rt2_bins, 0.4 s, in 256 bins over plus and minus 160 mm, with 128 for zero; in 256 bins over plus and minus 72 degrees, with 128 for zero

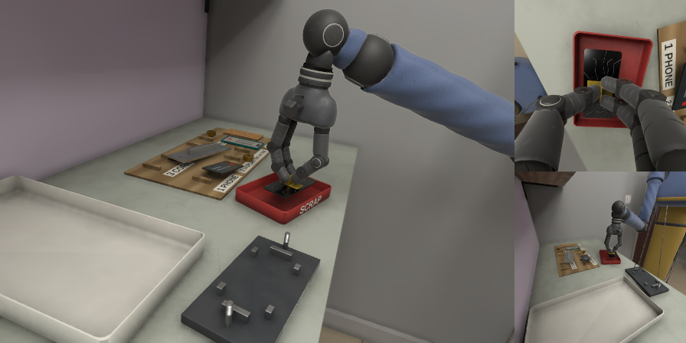R 738 -277 69, 5 -2 -100, 70 -71 5, 0, tips 0 -9 176, 15 10 177, -15 10 177. Base. Camera 919 308 318, -16 -91 -39, -99 13 11

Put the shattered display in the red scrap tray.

0 131 126 122 131 132 127 255 128 128 128 128 128 128 128 128 128 128 128 128
